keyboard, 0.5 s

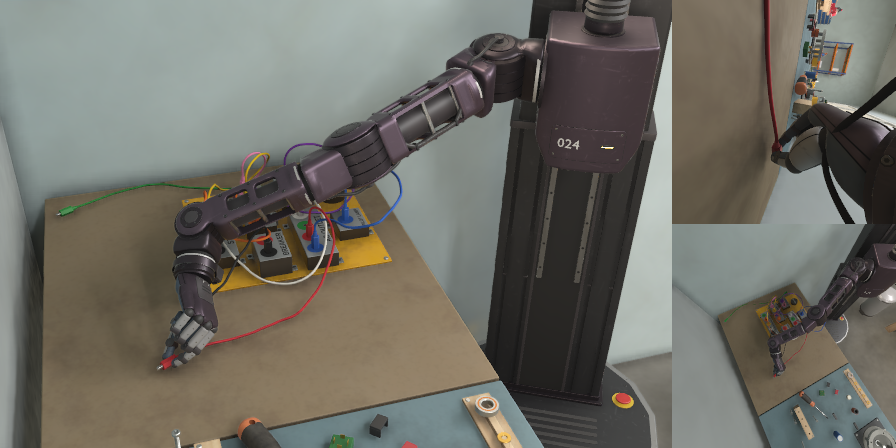R -241 812 901, -56 61 -56, 67 -5 -74, 1, tips 12 30 104, 14 48 105, 5 37 53, -8 34 48, -18 34 44. Base. Camera 829, -1 55 84, 100 1 0

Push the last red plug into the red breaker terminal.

> r2 x1 thumb -1 -10 5 index -2 10 6 ring 0 1 -1
